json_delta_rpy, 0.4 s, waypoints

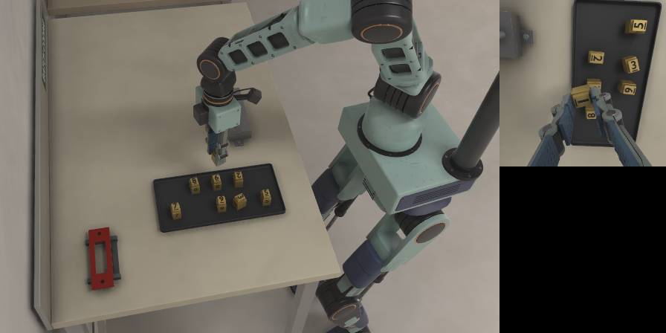R 413 -109 113, 0 0 -100, -18 98 0, 25. Base. Camera 683 683 1134, -25 -56 -79, -94 34 6

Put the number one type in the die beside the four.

{"arm": {"position": {"x": -36.9, "y": -71.7, "z": 0.0}, "rotation": {"roll": -0.1, "pitch": 0.0, "yaw": -43.1}, "grip": 0.00}, "base": {"forward": 0.1, "left": 0.0, "turn_left": 0.0}}
